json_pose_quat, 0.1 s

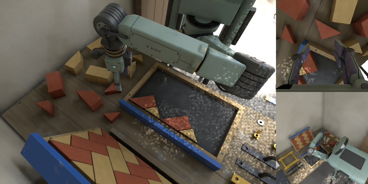R 545 -204 949, -1 0 -100, -96 -29 1, 64. Base. Camera 860 20 1454, -48 -23 -84, -42 91 -1
{"arm": {"position": [0.545, -0.204, 0.949], "rotation": [0.002, 0.802, -0.597, -0.003], "gripper": 0.064}, "base": [0.000, 0.000, 0.000]}

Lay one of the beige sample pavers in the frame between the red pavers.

{"arm": {"position": [0.534, -0.264, 0.949], "rotation": [0.005, 0.781, -0.625, 0.000]}}
